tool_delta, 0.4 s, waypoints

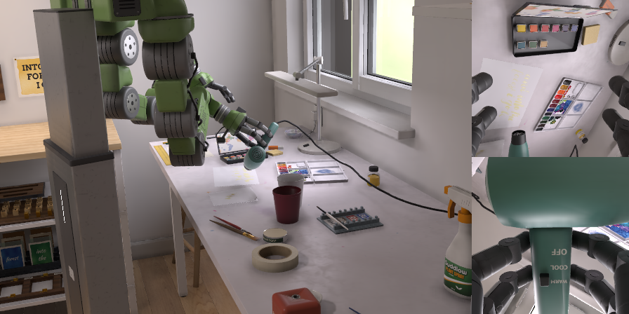R 71 496 1915, 82 56 -15, -19 50 84, 29, tips 19 -22 146, 18 23 146, -18 23 146, -18 -22 146. L -91 441 2214, 51 86 -2, 79 -45 42, 109, tips 19 63 147, 18 -62 147, -18 -63 146, -18 63 147. Base. Camera 649, -1 27 96, 100 5 0

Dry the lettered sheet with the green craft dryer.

R508485503500500500485t500532484i499453471m499453470r499545472 L500500500500500500501t500500500i500500500m500500500r500500500 B500500500
